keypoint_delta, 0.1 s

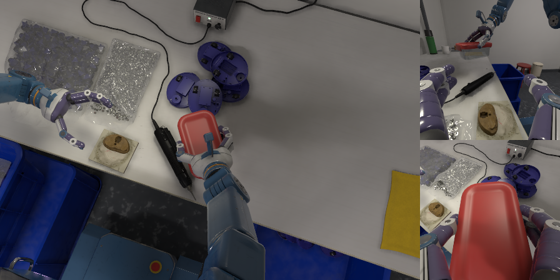R -21 890 288, -22 66 72, 96 2 28, 89, tips 0 -55 145, 12 53 146, -12 50 147. L -305 918 343, 89 -1 -45, -45 2 -89, 112, tips 0 66 145, 12 -64 146, -12 -64 147. Camera 1062, 0 95 31, 100 0 0

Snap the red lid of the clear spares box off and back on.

R527502499554500534534500479t500535496i500470498m500473498 L500500500498500496502500504t500500500i500500500m500500500
